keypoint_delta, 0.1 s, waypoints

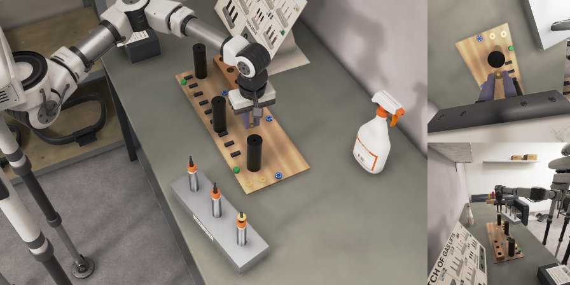R 56 1033 896, 0 100 1, -95 0 -33, 19. Base. Camera 1209, -3 78 63, 100 4 0

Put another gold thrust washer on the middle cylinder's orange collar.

R459461416495500495503500505 B499500500
